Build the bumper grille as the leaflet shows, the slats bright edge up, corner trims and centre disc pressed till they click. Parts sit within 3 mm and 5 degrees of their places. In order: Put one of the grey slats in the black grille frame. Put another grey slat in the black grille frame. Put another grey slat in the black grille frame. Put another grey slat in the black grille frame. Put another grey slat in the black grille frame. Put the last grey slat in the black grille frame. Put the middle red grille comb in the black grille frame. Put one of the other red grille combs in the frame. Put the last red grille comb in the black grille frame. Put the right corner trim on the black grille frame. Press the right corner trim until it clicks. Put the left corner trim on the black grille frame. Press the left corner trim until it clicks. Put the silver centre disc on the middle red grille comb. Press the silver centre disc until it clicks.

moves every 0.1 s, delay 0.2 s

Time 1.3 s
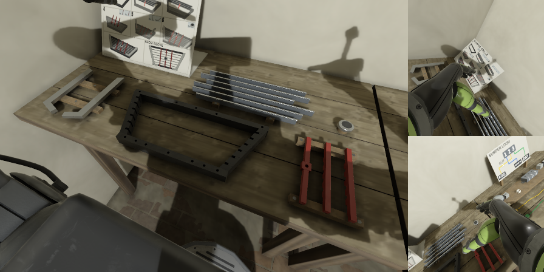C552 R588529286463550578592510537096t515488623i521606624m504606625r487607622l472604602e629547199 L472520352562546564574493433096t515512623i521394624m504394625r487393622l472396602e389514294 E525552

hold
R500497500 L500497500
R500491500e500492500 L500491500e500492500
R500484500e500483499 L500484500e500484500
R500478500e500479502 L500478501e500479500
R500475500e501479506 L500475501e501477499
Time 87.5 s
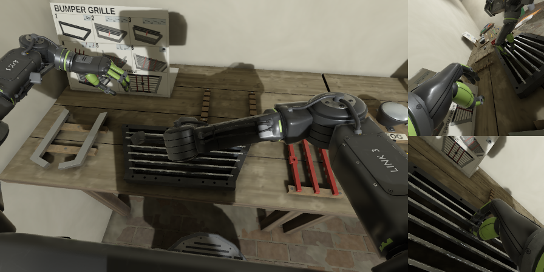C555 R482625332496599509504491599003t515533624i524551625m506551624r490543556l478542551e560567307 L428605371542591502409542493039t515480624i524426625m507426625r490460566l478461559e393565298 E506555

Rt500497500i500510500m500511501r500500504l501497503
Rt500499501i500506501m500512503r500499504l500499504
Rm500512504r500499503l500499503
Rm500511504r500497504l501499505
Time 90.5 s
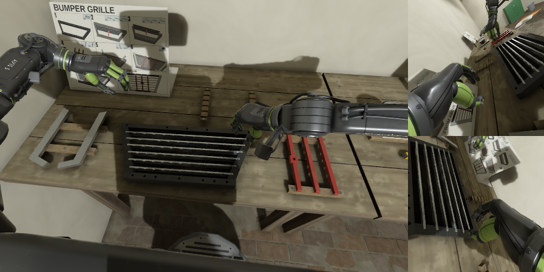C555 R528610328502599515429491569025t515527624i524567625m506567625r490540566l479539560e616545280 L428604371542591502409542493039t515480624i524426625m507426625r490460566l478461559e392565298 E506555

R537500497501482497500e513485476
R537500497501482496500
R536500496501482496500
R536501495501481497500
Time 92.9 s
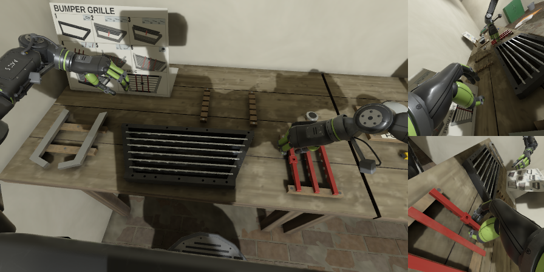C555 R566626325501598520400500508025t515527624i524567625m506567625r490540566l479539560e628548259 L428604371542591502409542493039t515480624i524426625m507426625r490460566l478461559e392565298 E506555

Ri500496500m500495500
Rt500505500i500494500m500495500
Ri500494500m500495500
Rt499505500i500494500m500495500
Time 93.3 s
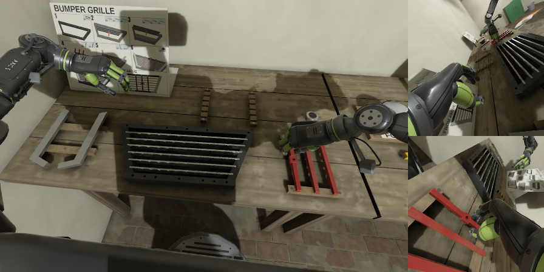C555 R566626325501598520400500508016t516532624i524563626m506561625r490540566l479539560e628548259 L428604371542591502409542493039t515480624i524426625m507426625r490460566l478461559e392565298 E506555

Rt499500500i500494500m500499500
Rt500502499i500498499m500499499
Rt501509497i499496498m500496498r500500499l500500499
Rt502516495i499495497m499494497r500500497l500500497
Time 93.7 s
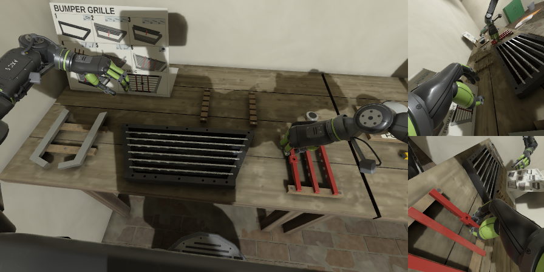C555 R566626325501598520400500508010t515533625i524557626m506558626r490540566l479539560e628548259 L428604371542591502409542493039t515480624i524426625m507426625r490460566l478461559e392565298 E506555

Rt502518494i498492497m499492497
Rt501516494r500500497l501500497
Rr500500497l501501498
Rm500492496l501501498
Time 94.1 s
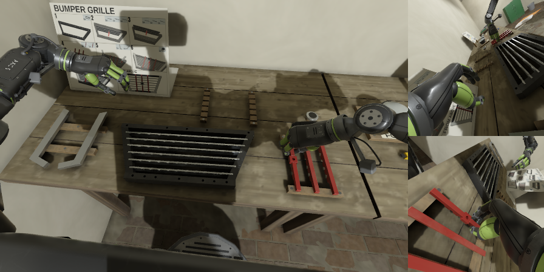C555 R566626325501598520400500508007t515536624i524558625m506558625r490540563l479539557e628548259 L428604371542591502409542493039t515480624i524426625m507426625r490460566l478461559e392565298 E506555

Rt502515495r500500497l500500498
R501498499
R501490499r500501497l500500498
R500481499
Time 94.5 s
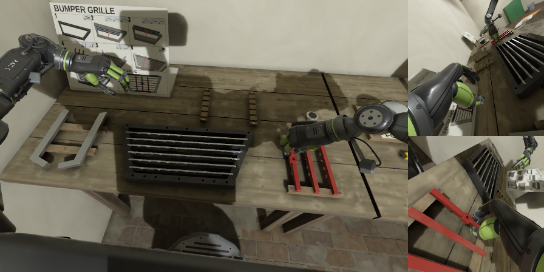C555 R566626325501598520400500508007t515536624i523558625m506557625r490540560l479540554e628548259 L428604371542591502409542493039t515480624i524426625m507426625r490460566l478461559e392565298 E506555

R499473499
R498470499r500501499l500501499
R489473500
R478479501
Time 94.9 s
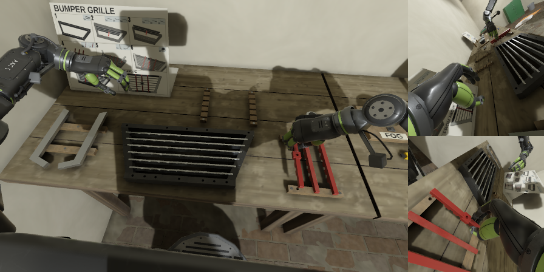C555 R565616325502598521400500508007t515535624i523558625m506557625r490541557l479540552e629545256 L428604371542591502409542493039t515480624i524426625m507426625r490460566l478461559e392565298 E506555

R463487503500499500500m499493497r499501499l500501499e491489522
R452495503e484488534
R448499503e480490538
R447499503501499501500e474489540
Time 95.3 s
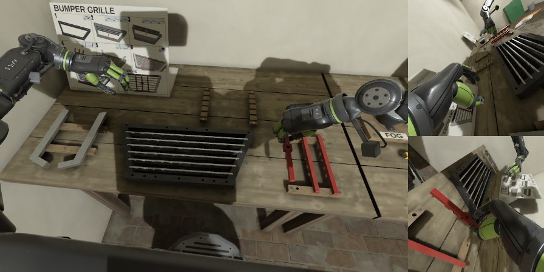C555 R553610326502598520400500507007t515535624i523558625m506557625r490542556l478541551e626541262 L428604371542591502409542493039t515480624i524426625m507426625r490460566l478461559e392565299 E506555

R447499502e471488539
R447498502e466488539
R447498502e462488538
R448499502e460490535
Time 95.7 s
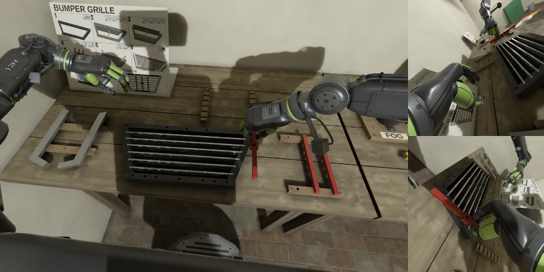C555 R530610327501598520400500507007t515535624i523558625m506557625r490542556l478542551e616536278 L428604371542591502409542493039t515480624i524426625m507426625r490460566l478461559e392565298 E506555

R448498503e457492532
R448498502500499501500e455496529
R448498502e455498525
R449499502e454500522
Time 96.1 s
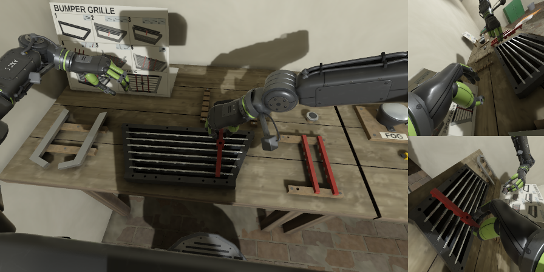C555 R507610328501598520400500506007t515535624i523558625m506557625r490542556l478542551e598531294 L428604371542591502409542493039t515480624i524426625m507426625r490460566l478461559e393565298 E506555

R455503501501500501500e460504517
R463508501
R479514500e481517509
R493516500e493524506
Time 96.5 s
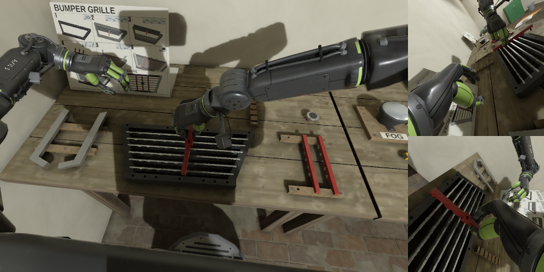C555 R484612329501598520400500506007t515535624i523558625m506557625r490542556l478542551e575532305 L428604370542591502409542493039t515480624i524426625m507426625r490460566l478461559e393565298 E506555

R500510499e499519503
hold
hold
hold
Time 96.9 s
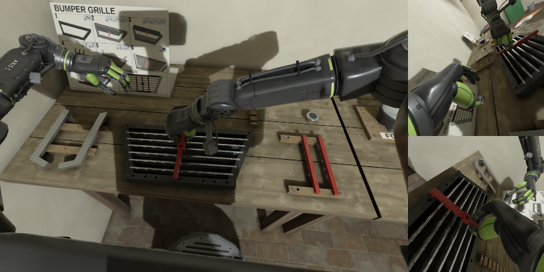C555 R481617329500598520400499506007t515535624i523558625m506557625r490542556l478542551e574539306 L428605370542591502409542493039t515480624i524426625m507426625r490460566l478461559e393565298 E506555

R501500499
R502502500499499501500t500515495r500501500
R504503500498498502500
R504504500498498502500
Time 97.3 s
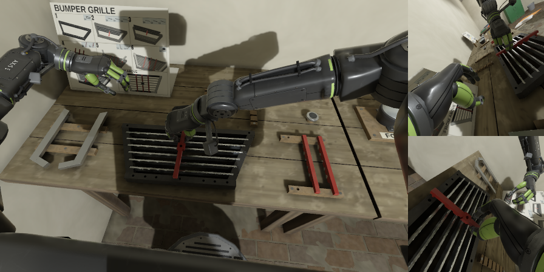C555 R482617329500598520400499505007t515535624i523558625m506557625r490542556l478542551e574539306 L428605370542591502409542493039t515480624i524426625m507426625r490460566l478461559e393565298 E506555

R503504499499498501500
R501504498
R501504498
R501504498
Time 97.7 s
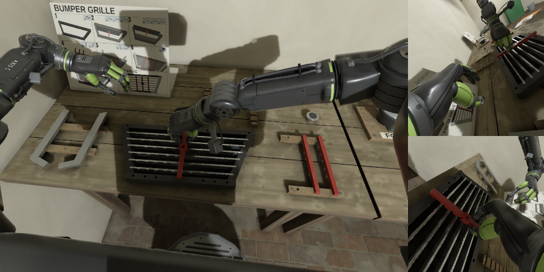C555 R482620330497598518400497502007t515535624i523558625m506557625r490543556l478542551e575541306 L428605370542591502409542493039t515480624i524426625m507426625r490460566l478461559e393565298 E506555

R501503499
R501502499
hold
hold
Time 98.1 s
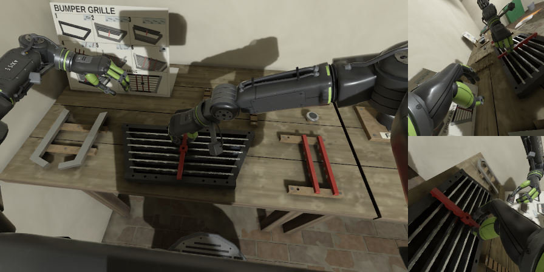C555 R482622330498598518400497502007t515535624i523558625m506557625r490543556l478542551e575543306 L428605370542591502409542493039t515480624i524426625m507426625r490460566l478461559e393565298 E506555

hold
R500500498
R500500498501500499500t501512497i499494498m500495498
Rt500504499i500498499m500498499
Rt500499500i500501500m500501500
